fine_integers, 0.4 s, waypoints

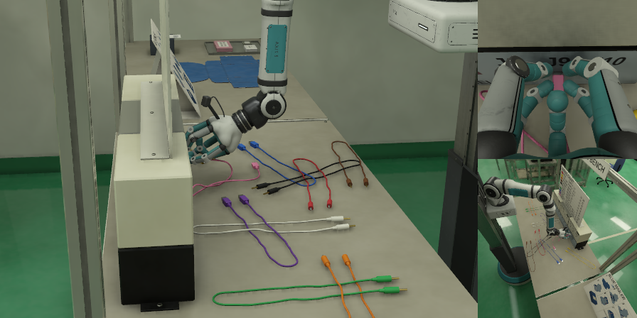R 640 -187 71, 84 0 -54, -44 -58 -69, 25, tips 0 -24 146, 23 -8 147, 9 13 146, 13 -17 93, -12 -3 144. Base. Camera 723 1570 716, -11 -93 -35, -99 12 0
63996,-18652,7099,-21580,11094,-11821,2453,0,-2380,14631,2344,-752,14667,884,1296,14627,1267,-1712,9349,-1225,-345,14438,0,0,0

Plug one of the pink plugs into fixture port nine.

64126,-18856,7003,-20434,11225,-11530,914,0,-2401,14640,2353,-711,14642,3,279,13908,1250,-1734,9368,-144,163,13716,-4,0,5
